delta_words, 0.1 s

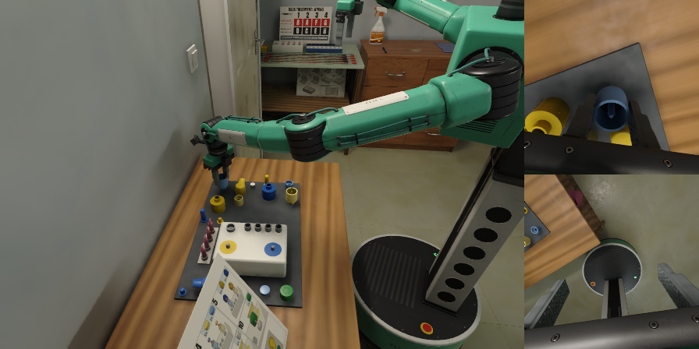R 279 288 1134, 0 100 0, 48 0 88, 110. L -163 700 872, 0 100 0, 58 0 81, 39. Base. Camera 764, -1 62 79, 100 2 0

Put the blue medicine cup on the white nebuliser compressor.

R right 1 tipaway 0 L right 14 up 46 near 28 tipaway 0 close 6 B500500500
